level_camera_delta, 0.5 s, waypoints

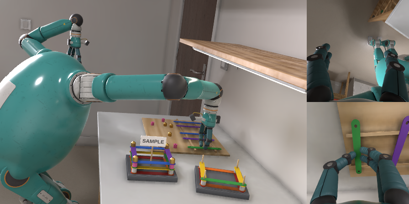R 275 503 1318, -1 100 0, -11 0 99, 8, tips 0 -13 145, 12 12 146, -12 12 146. L -410 301 1837, 0 100 -1, 57 -1 -82, 126, tips 0 75 145, 12 -74 147, -12 -74 147. Base. Camera 537, 3 25 97, 99 -11 0

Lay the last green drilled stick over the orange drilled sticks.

R500500500500501500492t500507500i500498500m500499500 L500500500501500500500 B500500500
